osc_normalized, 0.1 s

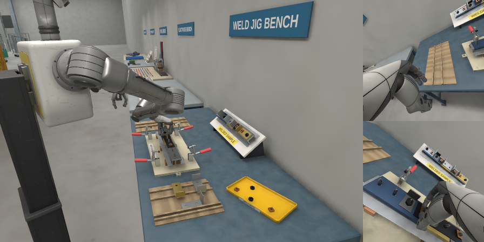R 583 90 70, 1 -1 -100, 90 -44 1, 4, tips 17 37 122, 19 66 124, 7 48 68, -11 47 60. L 493 501 186, 0 0 -100, -100 -8 0, 50, tips 13 -18 134, 26 -83 136, 7 -84 136, -11 -44 71. Base. Camera -136 -964 649, 58 73 -36, 77 -63 -3

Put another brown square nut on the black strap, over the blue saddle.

[0.000, 0.000, 0.000, 0.000, 0.000, 0.000, 0.91, 0.000, -0.013, 0.003, 0.000, 0.013, 0.005, 0.000, 0.000, 0.000, 0.000, 0.000, 0.000, 0.000, 0.000, 0.000, 0.000, 0.000, 0.000, 0.04, 0.000, 0.000, 0.000, 0.000, 0.000, 0.000, 0.000, 0.000, 0.000, 0.000, 0.000, 0.000, 0.000, 0.000, 0.000]
